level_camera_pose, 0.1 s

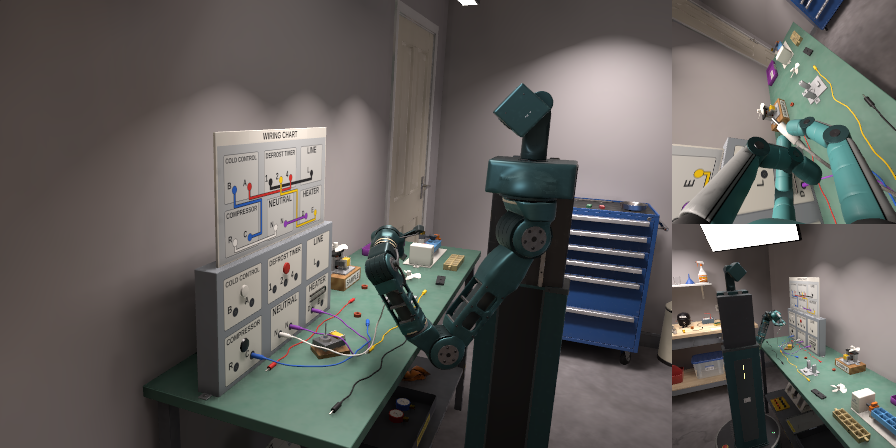R 163 379 1430, 16 33 93, -8 94 -32, 20, tips 0 29 107, 11 6 150, -12 7 150. Base. Camera 1504, 1 21 98, 100 -3 0
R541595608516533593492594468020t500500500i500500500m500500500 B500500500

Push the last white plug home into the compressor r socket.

R536587596508527596494596474005i485493491m515493491
